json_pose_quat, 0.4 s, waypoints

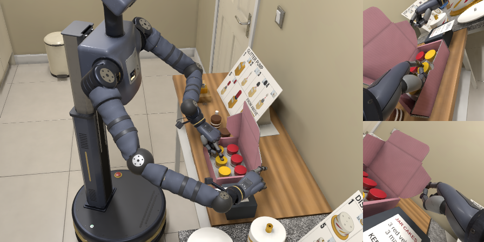R 702 -279 119, 43 57 -70, 44 55 71, 0, tips 33 78 95, 27 110 121, 5 40 64, -10 37 59, -22 38 55. L 496 -92 55, 17 -8 -98, -91 38 -19, 0, tips 32 -78 94, 29 -112 121, 5 -40 64, -10 -38 59, -22 -37 54. Base. Camera 611 -1308 1187, -16 77 -62, 97 23 4
{"right": {"position": [0.702, -0.279, 0.119], "rotation": [0.121, 0.300, 0.872, 0.366], "gripper": 0.000, "thumb": [0.033, 0.078, 0.095], "index": [0.027, 0.110, 0.121], "middle": [0.005, 0.040, 0.064], "ring": [-0.010, 0.037, 0.059], "little": [-0.022, 0.038, 0.055]}, "left": {"position": [0.496, -0.092, 0.055], "rotation": [0.050, -0.551, 0.829, -0.081], "gripper": 0.000, "thumb": [0.032, -0.078, 0.094], "index": [0.029, -0.112, 0.121], "middle": [0.005, -0.040, 0.064], "ring": [-0.010, -0.038, 0.059], "little": [-0.022, -0.037, 0.054]}, "base": [0.000, 0.000, 0.000]}

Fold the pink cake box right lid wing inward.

{"right": {"position": [0.650, -0.269, 0.118], "rotation": [0.121, 0.299, 0.874, 0.363], "index": [0.030, 0.110, 0.121]}, "left": {"position": [0.495, -0.091, 0.051], "rotation": [0.048, -0.551, 0.830, -0.072], "thumb": [0.033, -0.079, 0.094], "index": [0.029, -0.107, 0.123], "little": [-0.021, -0.037, 0.054]}, "base": [0.000, 0.000, 0.001]}
